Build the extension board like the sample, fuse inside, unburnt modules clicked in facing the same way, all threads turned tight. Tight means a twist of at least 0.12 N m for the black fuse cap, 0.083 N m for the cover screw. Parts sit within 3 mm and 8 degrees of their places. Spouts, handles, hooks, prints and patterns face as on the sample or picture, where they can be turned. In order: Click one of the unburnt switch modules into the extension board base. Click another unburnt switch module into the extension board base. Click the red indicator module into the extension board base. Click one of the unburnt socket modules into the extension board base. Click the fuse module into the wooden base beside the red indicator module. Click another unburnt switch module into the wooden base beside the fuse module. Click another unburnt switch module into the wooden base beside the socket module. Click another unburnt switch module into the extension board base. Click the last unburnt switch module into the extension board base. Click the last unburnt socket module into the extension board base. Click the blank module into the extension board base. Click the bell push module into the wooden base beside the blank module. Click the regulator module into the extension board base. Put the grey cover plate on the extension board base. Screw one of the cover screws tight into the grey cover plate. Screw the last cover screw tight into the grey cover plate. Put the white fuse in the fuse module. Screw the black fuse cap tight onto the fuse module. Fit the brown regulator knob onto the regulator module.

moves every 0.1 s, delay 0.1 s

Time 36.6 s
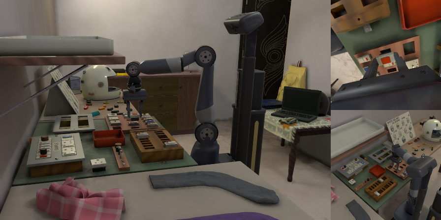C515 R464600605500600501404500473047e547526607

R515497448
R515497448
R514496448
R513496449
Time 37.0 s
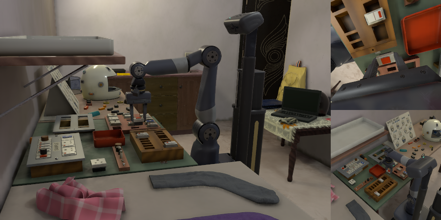C515 R471598582500600501404500473047e550526607

R513497448
R514497449
R514497448
R513496449
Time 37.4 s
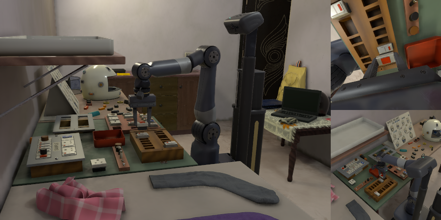C515 R478597557500600500404500473047e547526604

R513496449
R514497448
R513499452
R511501458
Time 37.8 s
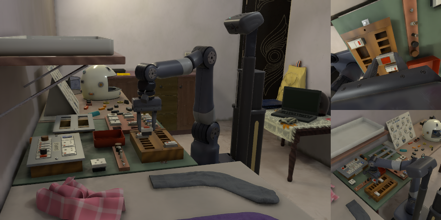C515 R483596538500600500404500473047e542527598

R507508471
R504514484
R502514494
R501509499
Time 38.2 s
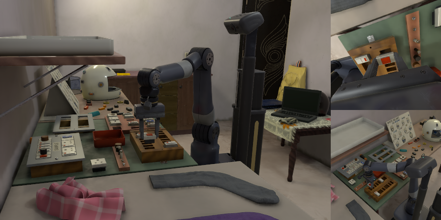C515 R485601529501600500404501473047e539527593

R500504501
hold
hold
hold
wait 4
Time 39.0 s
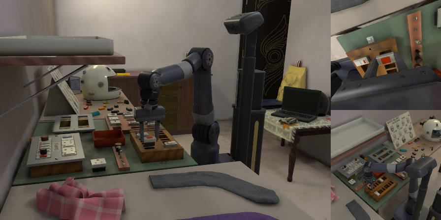C515 R485602529501600500404501473047e539527593

hold
R500503502500499501500
R501507502
R501507501
R500506500
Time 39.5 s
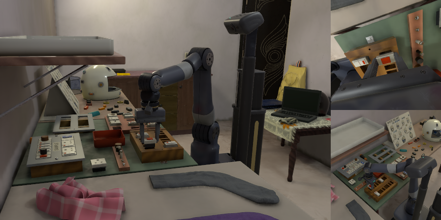C515 R486604530500600500404500472047e539527593

R500506501
R500505501
R500503501
hold
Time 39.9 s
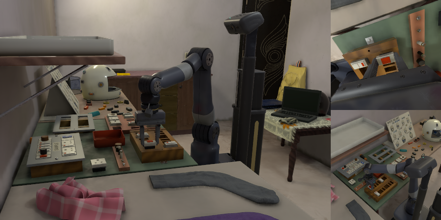C515 R486606529500600499404500472047e539528592

hold
R500506502
R500510502
R500515502
R500519502
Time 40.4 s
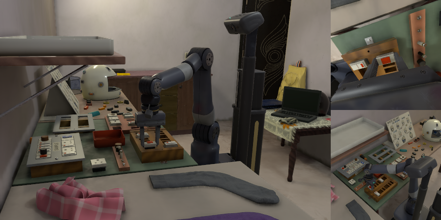C515 R486608529499600499404499472047e538528592

R500520502
R500523502
hold
hold
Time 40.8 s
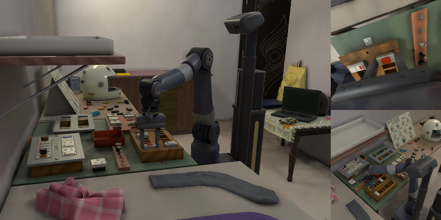C515 R486609529499600499404499472047e538528592

R500515502
R500511502
R500508502
R500504502501500499515
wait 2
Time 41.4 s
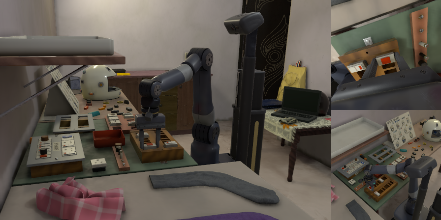C515 R485610529499600499404499472061e538528592

hold
hold
hold
R501494501
R499488500
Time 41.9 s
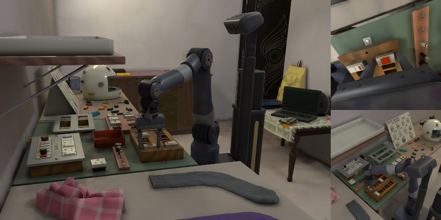C515 R486610530500600500404500472062e538528592

R492484496500498500500
R484486492500493500500
R474492485500477500500
R466499480500462500500
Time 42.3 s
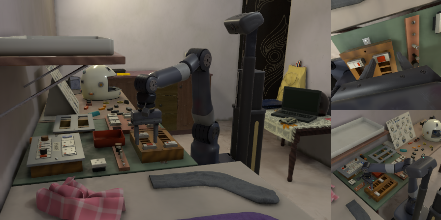C515 R477604524500600500414500449062e534529588

R462503478500455500500
R462504479500453500500
R462504478500451500500
R462505478499451500500
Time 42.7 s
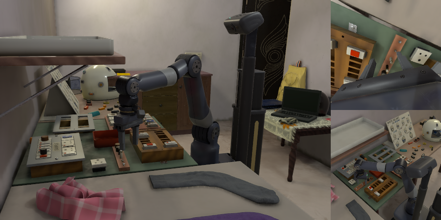C515 R462606516500600500459500409062e521537576

R462505479499452500500
R463505479500454501500
R466506480500463501500
R471507483499475500500
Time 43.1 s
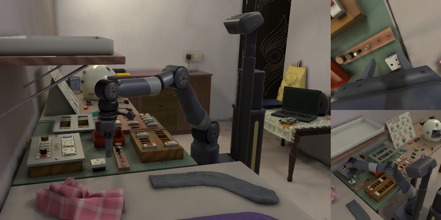C515 R447608506500600500522500403062e507548565

R480508489499487500500
R491507496
R498503500500499501500
hold
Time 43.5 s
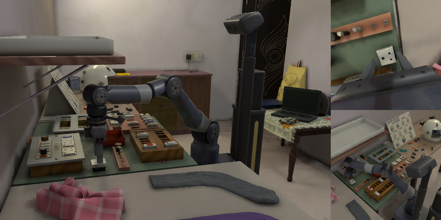C515 R441611503500600500534500406062e502554561

hold
hold
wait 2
R500504499500501500500
R500508498500502500500
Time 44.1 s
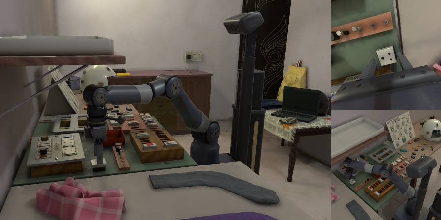C515 R441611503500600500534500406062e502555561

R500509499
R501506501
R501503502
R501500501499500500500
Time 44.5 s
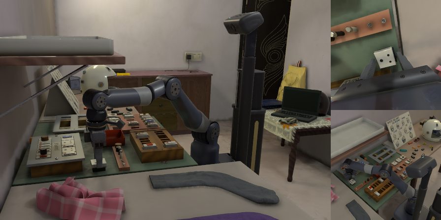C515 R441615502500600500532500405062e502555561

hold
R500499501500500500476
hold
hold
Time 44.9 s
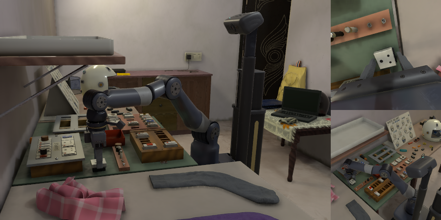C515 R441615502500600500532500405057e502555561

hold
hold
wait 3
R501493502
R501487502
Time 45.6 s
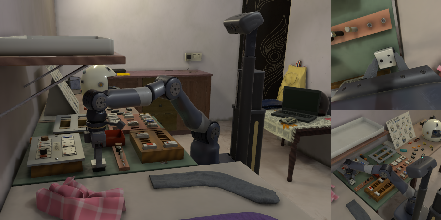C515 R441615502500600500532500405048e502555561

R500480501
R502476502
R508476506500499500500
R515478511500496500500
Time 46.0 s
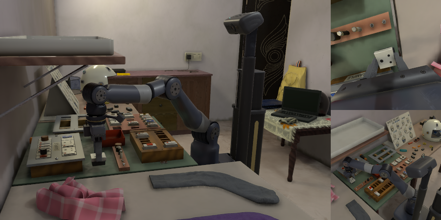C515 R442606503500600500533500406048e503553562

R527484519500486500500
R538488526500475500500
R543490530500468500500
R545492532500464500500
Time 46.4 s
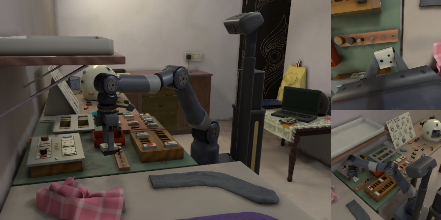C515 R454601511500600500557500418048e517539573

R545493532500464499500
R546493532500464499500
R546493531500463500500
R545493531500463500500
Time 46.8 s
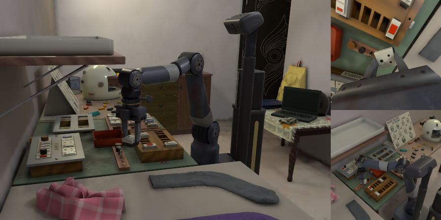C515 R473598525500600499591500459048e533529588

R545493532501464500500
R544494531501465499500
R543495529501469499500
R539497527500476500500
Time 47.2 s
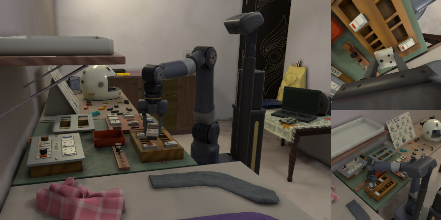C515 R493596538500600499599500511048e549526604

R528503520500487500500
R517509513
R508511506
R502509502
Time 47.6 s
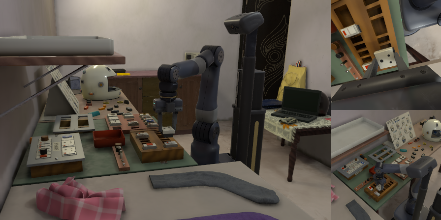C515 R504598546500600500596500527048e555526612

R500505500
hold
hold
hold
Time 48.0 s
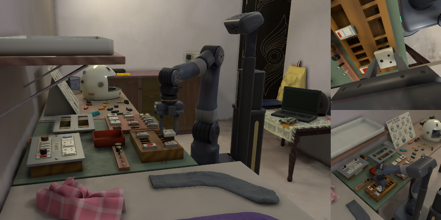C515 R504600545500600500596500527048e554526611

hold
R499503500500499500500
R499507500
R499509501
R499508501
R500507501
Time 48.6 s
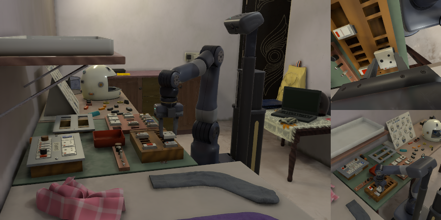C515 R504603545500600500596500528048e554526611

R500505500
R500504500
R500504501
R500503501
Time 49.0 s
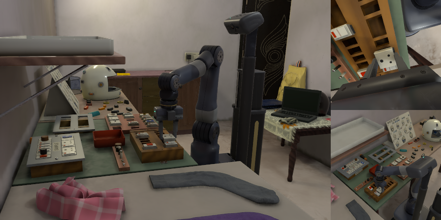C515 R503606545500600500596500528048e553526610

hold
hold
hold
R500503501
R500508501
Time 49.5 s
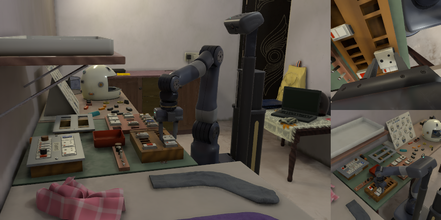C515 R503607545500600500596500528048e553526610

R500512500
R500513500
R500515500
R500519501500499499500
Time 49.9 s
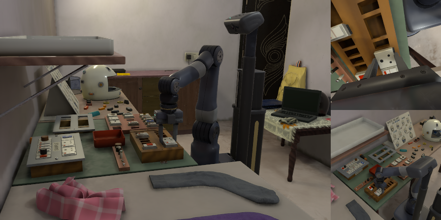C515 R503609545499600499596501528048e553525609

R500519500
hold
R500515500
R500511500
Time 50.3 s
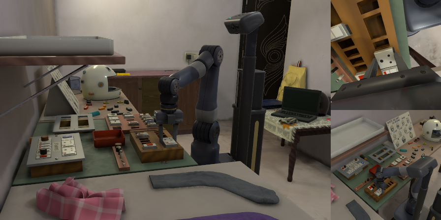C515 R503609545500600499596501528048e553526609

R500507500
R500504500501499500514
hold
hold
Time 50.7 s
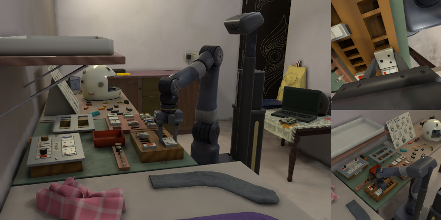C515 R503610545500600499596501528059e553526609

R501502501500500499500
hold
hold
R501496502
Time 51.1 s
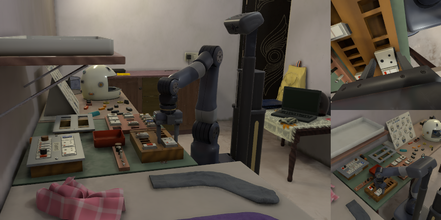C515 R503610545500600499596500528061e552526609

R500491504
R497487513
R493488525
R490492539
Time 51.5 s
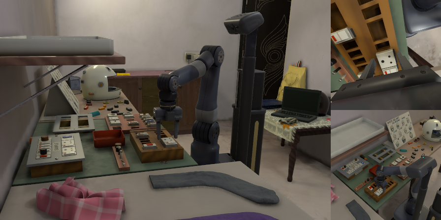C515 R502605551500600499596500529062e556526612

R487498548
R486501553
R486502553
R486502554
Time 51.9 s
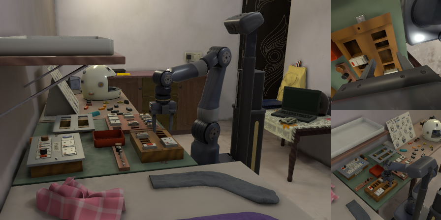C515 R496605572501600499596500528062e566527616

R485502554
R485503554
R485503554
R485502554
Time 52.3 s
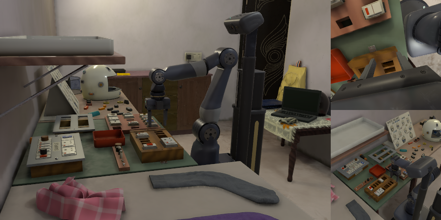C515 R489606598500600498596500528062e570528610

R485502554
R485503555
R485503554
R484502555
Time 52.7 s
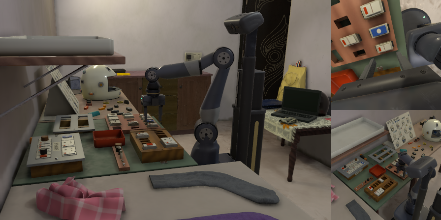C515 R483607618500600498596500528062e563526605

R484502555
R485503554
R485503553
R484502554
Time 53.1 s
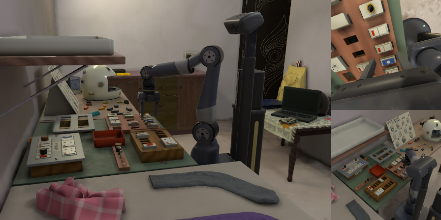C515 R477608641500600499596500528062e550526607

R485502553
R487503546
R490504537
R493504524
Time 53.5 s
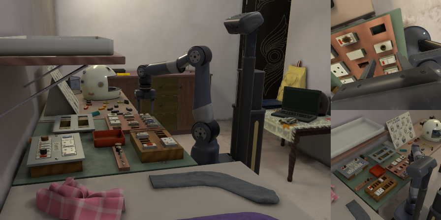C515 R471609661500600499596500528062e538527616

R496504513
R498502505
R499500502
R500500500500500500500
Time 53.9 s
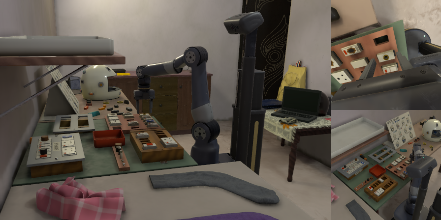C515 R470610664500600499596500528062e536527618

R500500500
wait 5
R500500499
hold
R500500499
hold
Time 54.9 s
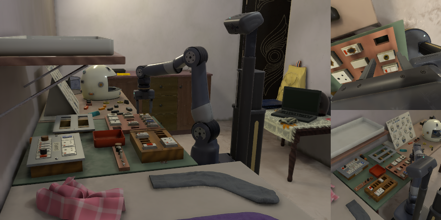C515 R470611664500600499596500528062e536527618

hold
R501505500
R501509499
R501509499
R501507500
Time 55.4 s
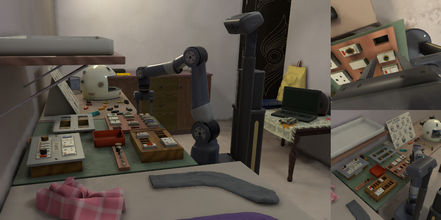C515 R470613664500600499596500528062e535528618

R500504500
hold
R500500500
R500500500500501500476
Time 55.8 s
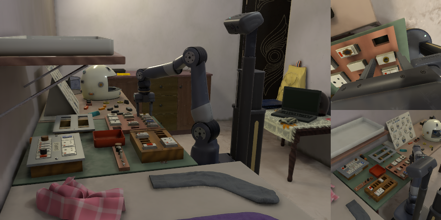C515 R470615664500600499596500528062e535528618

hold
hold
hold
hold
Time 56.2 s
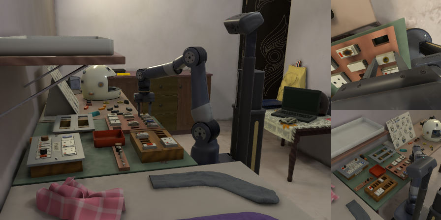C515 R470615664500600499596500528047e535528618

hold
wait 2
R501494500
R501488500
R500482500
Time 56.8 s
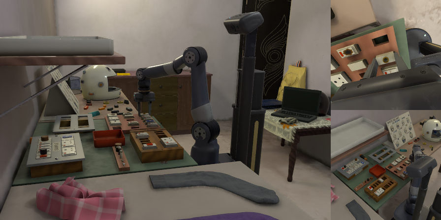C515 R471612664500600499596500528047e536527618

R500478498
R501478490
R502482479
R503488465
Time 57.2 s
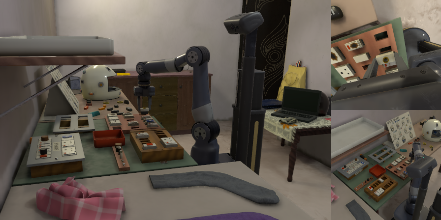C515 R471603659500600500596500528047e540527614

R505493454
R506496449
R505497448
R505497447
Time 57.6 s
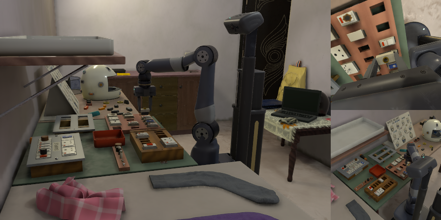C515 R473601638500600500596500528047e550526607

R505497447
R505497446
R505497446
R505497446
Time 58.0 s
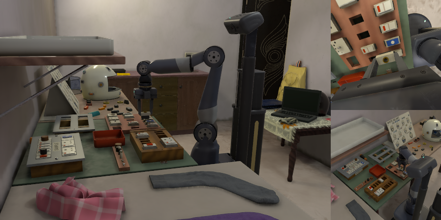C515 R476600615500600500596500528047e558526606

R505497446
R505497447
R505497446
R505497446500500500500
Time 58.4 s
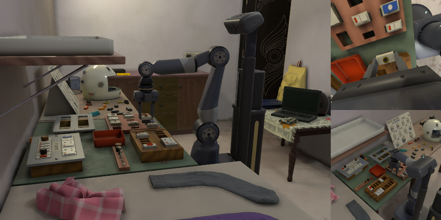C515 R478599592500600500596500528047e559526609

R504497447
R504497447
R505497447
R505497446
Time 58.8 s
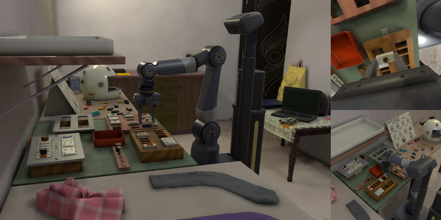C515 R481597569500600501596500528047e554526608

R504497447
R504498446
R504498448
R504501456
